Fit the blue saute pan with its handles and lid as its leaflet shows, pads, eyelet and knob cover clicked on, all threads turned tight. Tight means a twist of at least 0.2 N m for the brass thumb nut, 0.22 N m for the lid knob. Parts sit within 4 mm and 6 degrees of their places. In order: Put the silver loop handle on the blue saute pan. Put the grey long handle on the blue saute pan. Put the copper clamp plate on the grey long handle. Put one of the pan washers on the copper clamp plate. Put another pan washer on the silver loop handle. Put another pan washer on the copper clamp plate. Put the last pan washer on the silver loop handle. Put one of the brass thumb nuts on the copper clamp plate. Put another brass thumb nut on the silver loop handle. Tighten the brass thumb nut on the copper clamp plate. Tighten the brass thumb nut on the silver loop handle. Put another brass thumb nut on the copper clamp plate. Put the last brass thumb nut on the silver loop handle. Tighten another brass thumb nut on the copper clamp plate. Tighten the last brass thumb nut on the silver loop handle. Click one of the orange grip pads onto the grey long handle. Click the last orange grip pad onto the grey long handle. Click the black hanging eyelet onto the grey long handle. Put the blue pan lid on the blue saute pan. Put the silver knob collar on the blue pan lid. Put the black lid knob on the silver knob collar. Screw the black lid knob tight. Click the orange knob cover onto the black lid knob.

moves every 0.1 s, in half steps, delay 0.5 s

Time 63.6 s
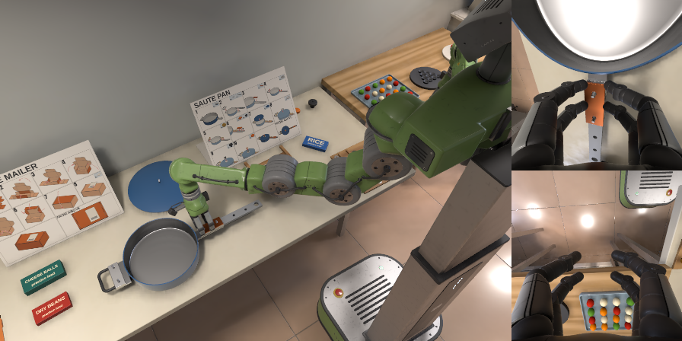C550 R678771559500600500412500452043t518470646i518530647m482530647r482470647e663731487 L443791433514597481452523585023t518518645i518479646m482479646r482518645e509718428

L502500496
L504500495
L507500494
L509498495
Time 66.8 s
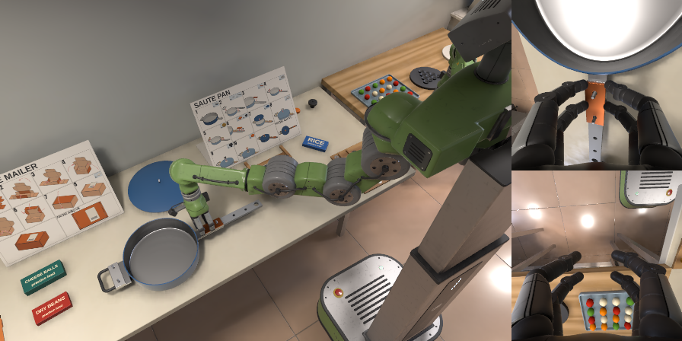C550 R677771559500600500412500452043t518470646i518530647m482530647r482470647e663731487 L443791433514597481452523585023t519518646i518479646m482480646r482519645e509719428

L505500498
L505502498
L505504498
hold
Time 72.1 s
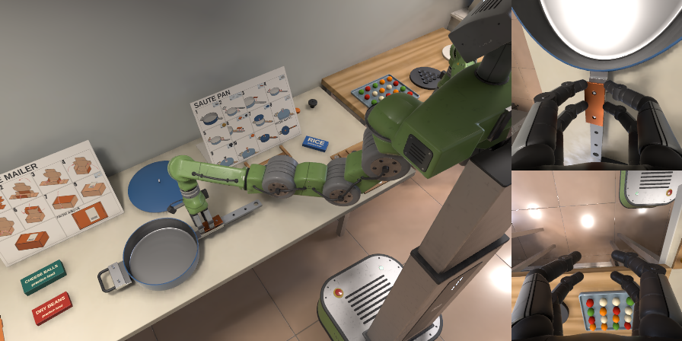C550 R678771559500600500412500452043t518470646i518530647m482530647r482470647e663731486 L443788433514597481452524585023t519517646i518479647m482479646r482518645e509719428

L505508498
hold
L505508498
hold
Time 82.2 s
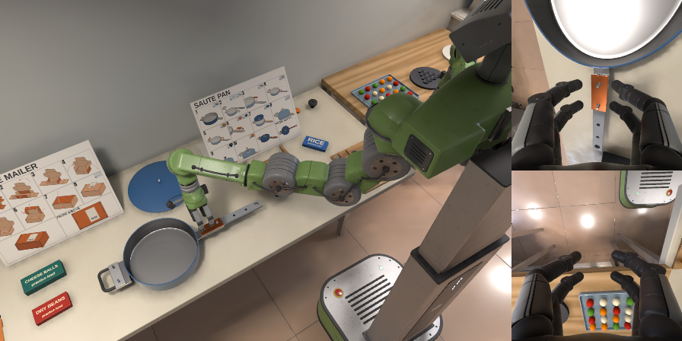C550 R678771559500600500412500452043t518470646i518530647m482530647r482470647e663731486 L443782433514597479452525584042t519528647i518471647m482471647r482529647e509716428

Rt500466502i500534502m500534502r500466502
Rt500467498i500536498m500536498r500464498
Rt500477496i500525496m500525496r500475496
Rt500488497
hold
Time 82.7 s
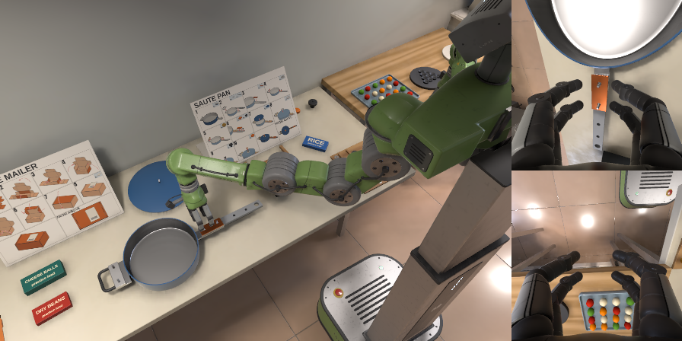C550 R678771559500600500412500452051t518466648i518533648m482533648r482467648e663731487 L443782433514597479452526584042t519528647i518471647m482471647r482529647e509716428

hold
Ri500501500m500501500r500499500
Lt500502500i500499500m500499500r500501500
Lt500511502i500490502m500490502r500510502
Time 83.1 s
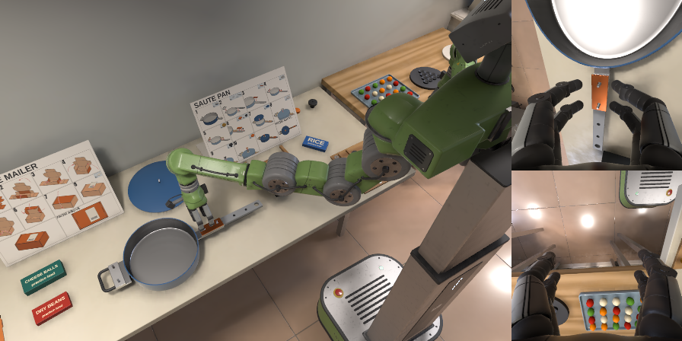C550 R678771559500600500412500452126t518429647i518571647m482571647r482429647e663731486 L443782433514597479452526584042t519528647i518471647m482471647r482529647e509716428

Rt500501500 Lt500522503i500474503m500474503r500526503
Lt500535501i500463501m500463501r500537501
Lt500531499i500465498m500465498r500535498
Lt500520497m500478496
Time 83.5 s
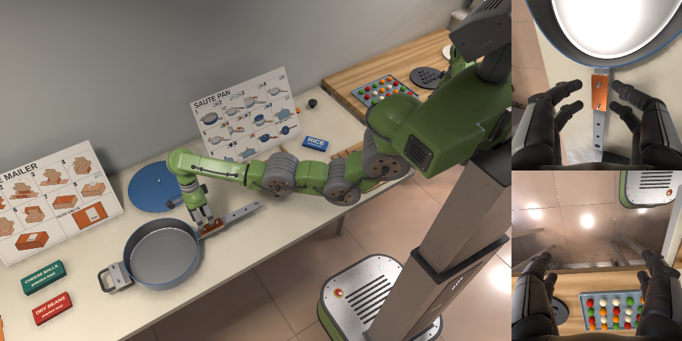C550 R678771559500600500412500452126t518425647i518574646m482574646r482426646e663731486 L443782433514597479452526584042t519529647i518471647m482471647r482529647e509716428

Lt500512497i500490497r500510497
hold
hold
R498498499500498500500t500501500i500499500m500499500r500501500 Lt500499500i500500499m500501500r500500499
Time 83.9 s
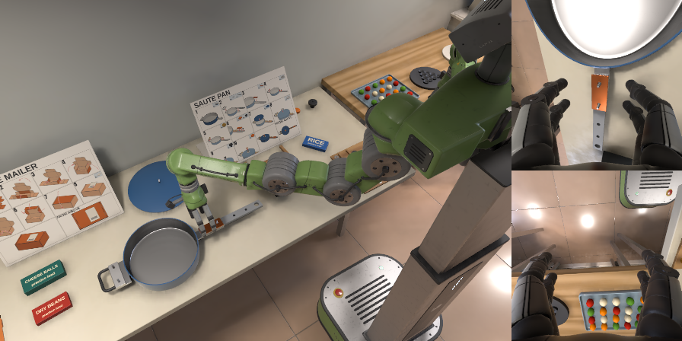C550 R678771559500600500412500452126t518426647i518574646m482574646r482426646e663731487 L443782433514597479452526584101t519558650i518441650m482441650r482558650e509716428

R484486502500490500500t500506500i500494500m500494500r500506500 Lt500488500i500506500m500507500r500494500
R461474505500480500500t500512500i500488500m500488500r500512500 Lt500487500i500512500m500512500r500488500
R424478504500472500500t500511500i500488500m500488500r500512500 Lt500489500i500512500m500512500r500487500
R391490500500464500500t500509500i500489500m500489500r500511500 Lt500493500i500512500m500511500r500488500
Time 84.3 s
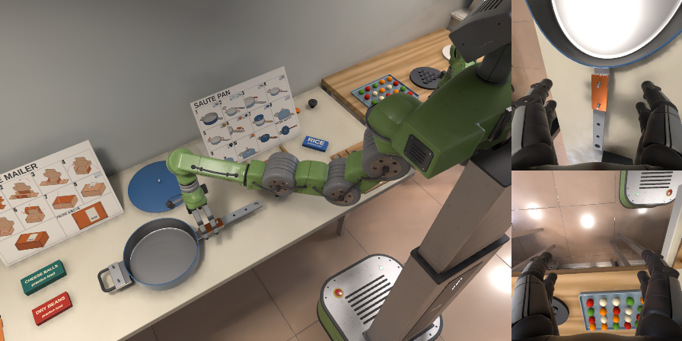C550 R678771559500600500412500452126t518426647i518574646m482574646r482426646e663731486 L443782433514597479452526584126t519575646i518426647m482426646r482573647e509716428

R370500493500460500500t500506500i500489500m500489500r500511500e466494492 Lt500494500i500512500m500511500r500488500
R364500486501458503500t500505500i500489500m500489500r500511500 Lt500495500i500512500m500512500r500488500
R364500476501458503500t500505500i500489500m500489500r500511500 Lt500495500i500512500m500511500r500488500
R367500466499458502500t500506500i500489497m500489497r500511497 Lt500494500i500512496m500512496r500488495
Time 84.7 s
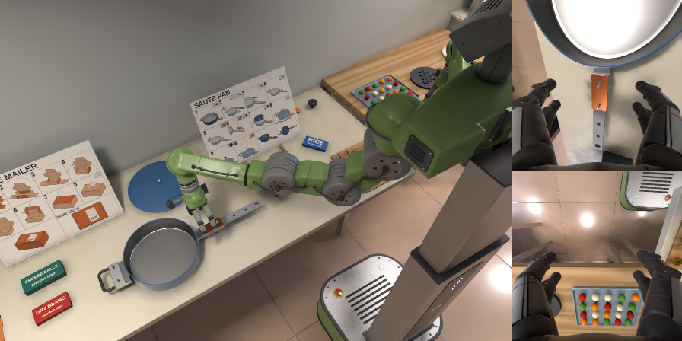C550 R672767560500600500417500444113t518435647i518565647m482565647r482435647e662729487 L443781433514597479452526584112t519563647i518435647m482436647r482565647e509716428

R370498452499458502500t500508500i500489493m500489493r500512493 Lt500492500i500512491m500512491r500488490
R375500441499456502500t500509500i500488487m500488487r500512487 Lt500491500i500513485m500513486r500487485
R381500428499456502500t500509497i500488487m500488487r500512487 Lt500491496i500511488m500511488r500489489
R385500419498458504500t500509494i500489491m500489491r500511491 Lt500491492i500510492m500510492r500490493
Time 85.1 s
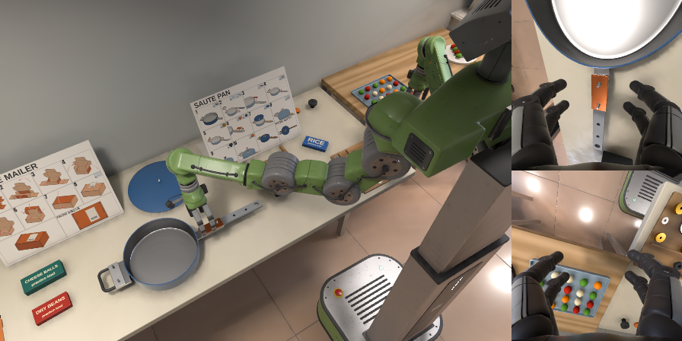C550 R644767558501600500437501423091t518444647i518552647m482552647r482448647e656727485 L443782433514597479452526584090t519555647i518449647m482449647r482550647e509715428

R386498415498458504500t500508490i500489496m500489496r500510496 Lt500491489i500510498m500510497r500490498
R387500418499458502500t500510487i500491498m500491498r500509498 Lt500488487i500506499m500506499r500494499
R385500423499458502500t500511489i500494499m500494499r500506499 Lt500489491i500505500m500505500r500495500
R383504429498458504500t500509494i500496500m500496500r500504500e453494503 Lt500492495i500503500m500503500
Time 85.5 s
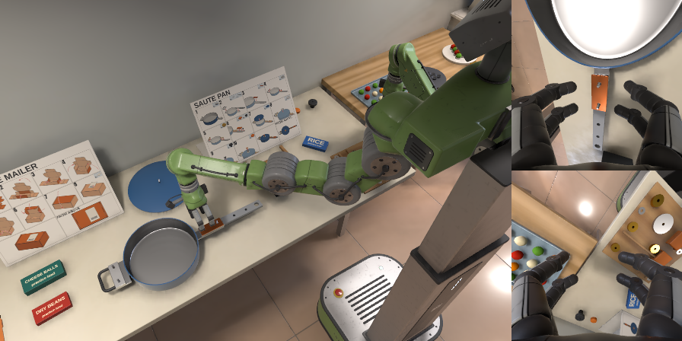C550 R617767548501600501464501407066t518454647i518536637m482536637r482465637e649728482 L443782433514597479452526584064t519546647i518466635m482466636r482533635e509716428

R388528438498452504500t500507498i500498500m500498500r500502500e452500501 Lt500494499
R401558448499448502500t500505500 Lt500495500
R433590464499450502500t500505500 Lt500496500
R465604480498456504500t500504499i500498499m500498499r500502499 Lt500495499i500504498m500504498r500496498
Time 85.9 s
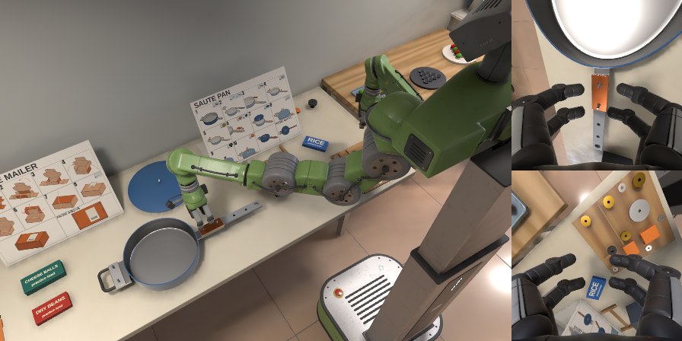C550 R592767531501600501494501400041t518466634i518524631m482524631r482476631e643728477 L443782433514597479452526584040t519532633i518476631m482476631r482523631e509716428

R488596493500468504500t500506498i500493497m500493497r500507497 Lt500498500i500501500m500501500r500499500
R499570497500478504500t500501500i500499500m500499500r500501500 Lt500499500i500504499m500504499r500497499
R503536499500488504500t500500501i500502501m500502501r500498501 Li500498501m500499501r500502501
R504512500
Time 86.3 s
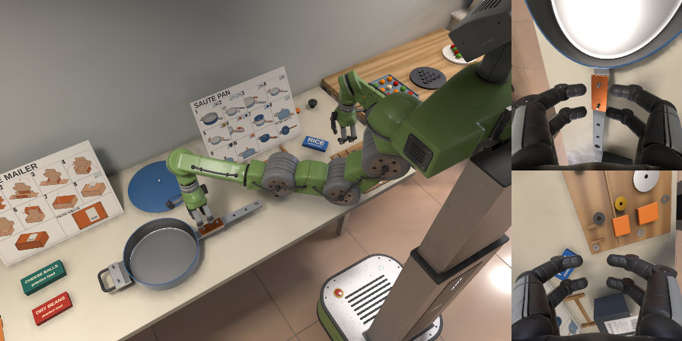C550 R569775519502600500529500404030t518475631i518521631m482521631r482479631e633728478 L443782433514597479452526584029t519524631i518479631m482478631r482521631e509716428

hold
Li500499500
Lm500499500
hold
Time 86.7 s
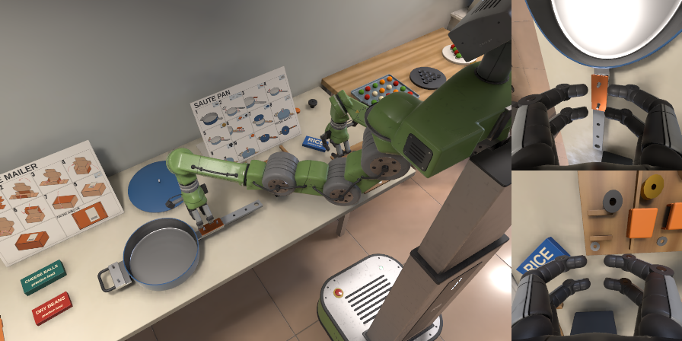C550 R566793517501600500548499413022t518480630i518518629m482518629r482482629e632736477 L443782433514597479452526584024t519521630i518481630m482481630r482519630e510716428

hold
hold
hold
hold
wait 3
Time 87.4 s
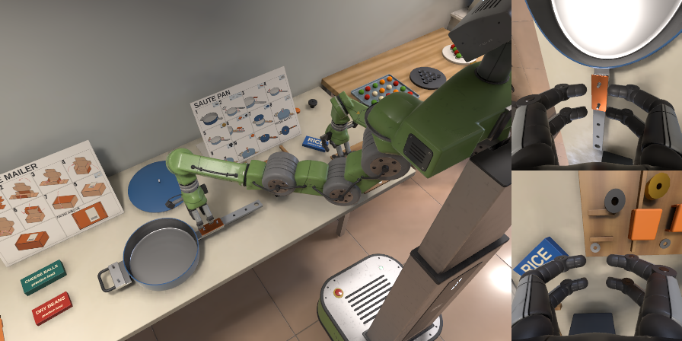C550 R566794517500600500549500413026t518479631i518521631m482521631r482479631e632737477 L443782433514597479452526584026t519521630i518479630m482479631r482521631e509716428

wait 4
R504498500
hold
hold
hold
R502514501
R501530503
R501538503
R502536501500500500500
R503534499
R503530499
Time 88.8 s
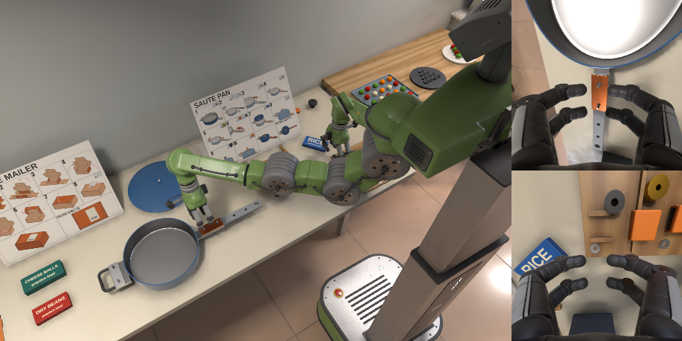C550 R567794517500600500549500413026t518479631i518521631m482521631r482479631e633737477 L443782433514597479452526584026t519521630i518479630m482479631r482521631e509716428

R503518499
hold
hold
Rt500503501i500498501m500497500r500503500
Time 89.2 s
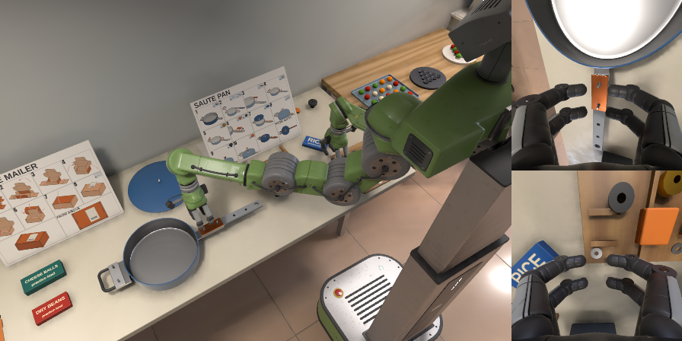C550 R566801518500600500549500413026t518479631i518521631m482521631r482479631e632740477 L443782433514597479452526584026t519521630i518479630m482479631r482521631e509716428

Rt500505501i500496501m500495500r500505500
hold
Ri500495500m500495500r500505500
Rt500502500i500495500m500495500r500505500
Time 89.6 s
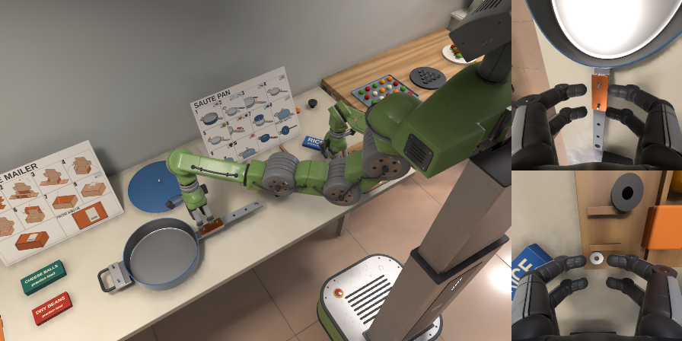C550 R566804518500600500549500413025t518479630i518521630m482521631r482479631e632741477 L443782433514597479452526584026t519521630i518479630m482479631r482521631e509716428

Rt500502500m500495500r500505500
Rt500503501i500496501m500495500r500505500
Rt500498501i500499501m500495500r500505500
Ri500501500m500495500r500505500
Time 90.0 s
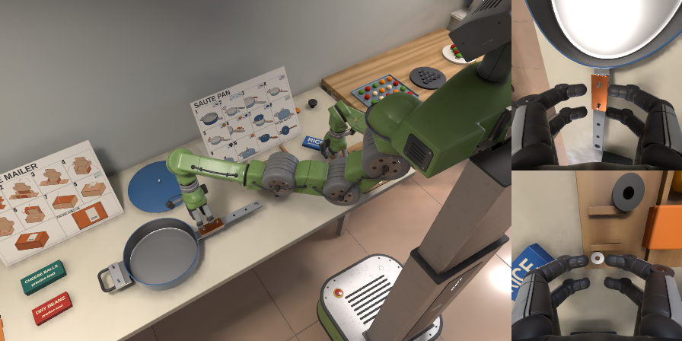C550 R566804518500600500549500413018t518484630i518518630m482517631r482483631e632741477 L443782433514597479452526584026t519521630i518479630m482479631r482521631e509716428

Ri500501500m500495500r500505500
Rt500501500i500499500m500499499r500500499
Rt500503500i500496499m500498498r500502498
Rt500504499i500495498m500496497r500504497
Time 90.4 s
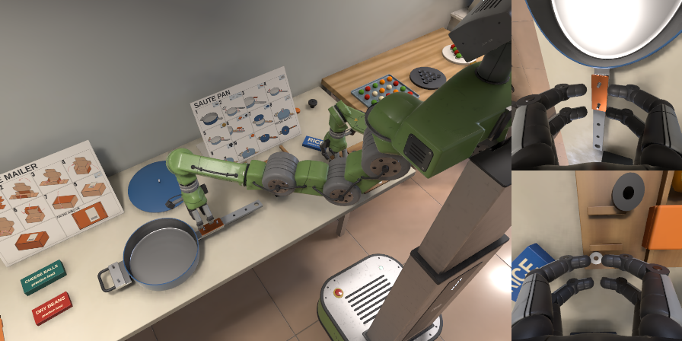C550 R566804518500600500549500413012t518485630i518514630m482512631r482488631e632741477 L443782433514597479452526584026t519521630i518479630m482479631r482521631e509716428

R503494497
R503486497i500494498m500496498r500504498
R503474499
R504468500
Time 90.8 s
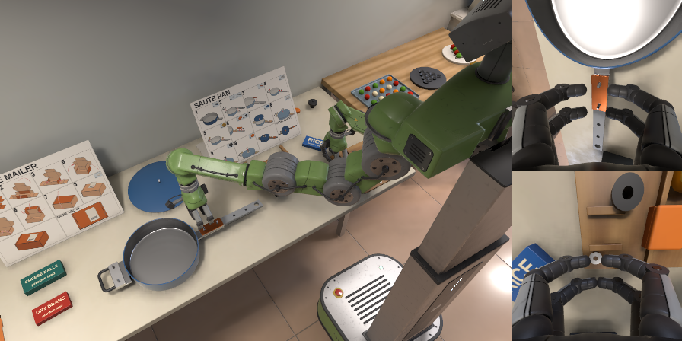C550 R566805518500600500549500413012t518485630i518514630m482507630r482492630e632741477 L443782433514597479452526584026t519521630i518479630m482479631r482521631e509716428

R503466499
R503468499
R502480501
R502492501
